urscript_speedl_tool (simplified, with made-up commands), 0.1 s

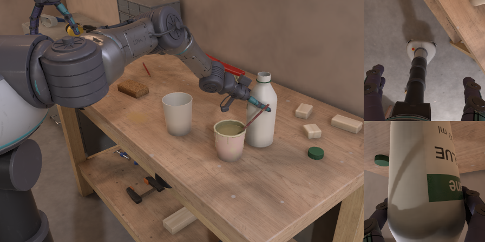R 189 472 878, 77 59 24, -30 1 95, 69, tips 0 -39 97, 8 41 97, -8 41 97. L -289 223 788, 0 100 0, 99 0 -15, 83, tips 0 50 96, 8 -49 97, -8 -49 97. Camera 600, -3 51 86, 100 5 0

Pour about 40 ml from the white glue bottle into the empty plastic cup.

right: speedl(in_tool([-0.053, 0.018, -0.035, 0.00, 0.00, 0.00]), a=5)
right: rq_move(89)
right: set_thumb([0.000, 0.000, 0.000])
right: set_index([0.000, 0.000, 0.000])
right: set_middle([0.000, 0.000, 0.000])
left: speedl(in_tool([0.000, 0.000, 0.000, 0.00, 0.00, 0.00]), a=5)
left: rq_move(0)
left: set_thumb([0.000, 0.000, 0.000])
left: set_index([0.000, 0.000, 0.000])
left: set_middle([0.000, 0.000, 0.000])
